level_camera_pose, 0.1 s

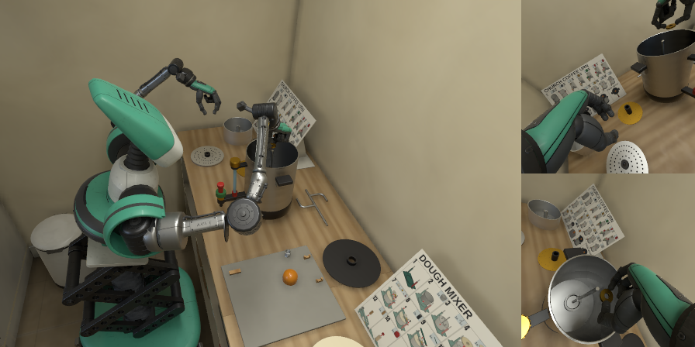R 89 724 1027, -1 100 -1, 56 2 83, 12, tips 17 28 106, 18 65 108, 6 45 64, -10 41 57, -21 42 52. L -171 749 1301, 15 97 -21, -98 12 -17, 25, tips 15 -27 124, 23 -66 126, 6 -67 125, -10 -40 66, -21 -39 60. Base. Camera 1034, 4 64 77, 100 -6 0
R522681507499600499556502583012t500500500i500500500m500500500r500500500l500500500 L457687575515597479402512483025t500500500i500500500m500500500r500500500l500500500 B500500500

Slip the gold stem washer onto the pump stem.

R523686515501600498565501576008t500502499i501495497l501500500 L457687575515596479402512483025m500499500
